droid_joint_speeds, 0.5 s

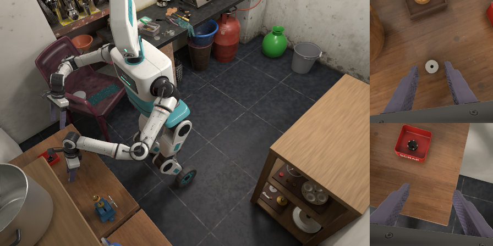R joints 72 39 -58 110 60 -97 -129, 539 -158 977, 45 7 -89, 17 -99 0, 82. L joints 67 24 -59 82 -128 88 36, 627 131 897, 38 -7 -92, -19 -98 0, 49. Torso joints 336. Base. Camera 516 990 2040, -36 -50 -79, -77 64 -5

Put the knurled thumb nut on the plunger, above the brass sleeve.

[0.00, 0.00, 0.00, 0.00, 0.00, 0.00, 0.00, 0.36, -0.06, -0.06, -0.04, -0.16, -0.05, -0.15, -0.05, 0.70, 0.000, 0.000, 0.000, 0.000]
